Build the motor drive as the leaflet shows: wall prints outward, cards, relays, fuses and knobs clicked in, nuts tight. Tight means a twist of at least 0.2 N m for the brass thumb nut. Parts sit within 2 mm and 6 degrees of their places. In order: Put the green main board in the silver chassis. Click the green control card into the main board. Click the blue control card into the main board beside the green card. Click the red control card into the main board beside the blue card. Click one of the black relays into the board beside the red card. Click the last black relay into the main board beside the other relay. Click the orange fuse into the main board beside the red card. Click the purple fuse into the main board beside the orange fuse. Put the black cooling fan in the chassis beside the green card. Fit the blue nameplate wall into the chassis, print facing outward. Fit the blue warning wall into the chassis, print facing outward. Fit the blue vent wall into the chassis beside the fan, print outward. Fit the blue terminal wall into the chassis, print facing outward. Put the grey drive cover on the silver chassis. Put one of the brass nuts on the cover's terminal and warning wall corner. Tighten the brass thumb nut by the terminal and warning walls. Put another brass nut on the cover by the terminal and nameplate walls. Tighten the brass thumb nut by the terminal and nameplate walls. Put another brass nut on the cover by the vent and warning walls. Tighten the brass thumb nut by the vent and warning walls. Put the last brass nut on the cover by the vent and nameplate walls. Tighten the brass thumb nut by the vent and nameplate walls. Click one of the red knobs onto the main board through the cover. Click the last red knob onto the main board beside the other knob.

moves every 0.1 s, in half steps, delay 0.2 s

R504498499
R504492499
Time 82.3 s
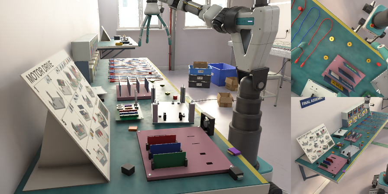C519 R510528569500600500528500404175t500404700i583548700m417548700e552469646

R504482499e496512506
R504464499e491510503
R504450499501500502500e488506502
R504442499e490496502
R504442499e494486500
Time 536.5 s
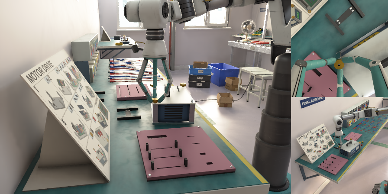C519 R509564439500600500590500544018t500484699i514505698m487509699e544488522

R506496498502510499500
R506496498500510500500
R506496498500510500500t501517494m515475490
R506496498500510500500
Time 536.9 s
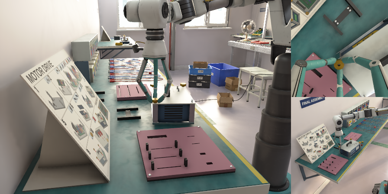C519 R509564439500600500592499540018t500484699i513506698m486509699e544489521

R505496496500510500500
R505496496500510500500
R504498499500498500500
hold
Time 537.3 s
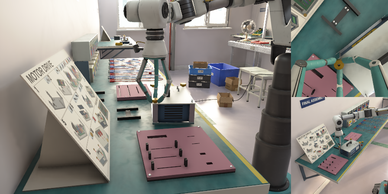C519 R509564439500600500594499535018t500484699i513506698m485509699e544489521

hold
hold
hold
R504496499500490500500t500512496i483500494m513486493
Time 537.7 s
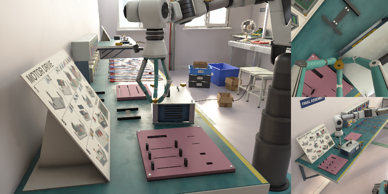C519 R509564439500600500593499537018t500484699i513506698m485508699e544489521

R504496499501480502500t500503499i495501499m503495499
R504496499501470502500t500499500i501500500m499500500
R504496499501468502500t500499500i501501500m499500500
R504496499500472500500t500498500i501501500m498501500
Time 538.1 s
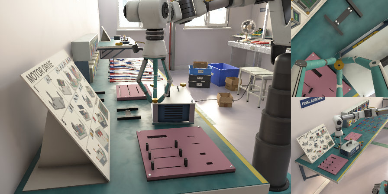C519 R509564439500600500590500544020t500484699i513506698m484509699e544489521

R504496499500478500500t500498500i502502500m498501500
Rt500494500i505504500m496503500
Rt500494500i506504501
Ri505504501m497502500
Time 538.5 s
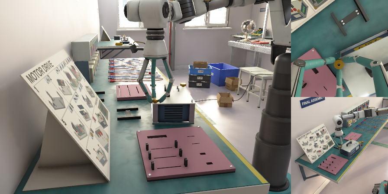C519 R509564439500600500582500558026t500480699i516507698m482510699e544488521

hold
hold
R502480499
R503462501t500500501
R505442513500496500500
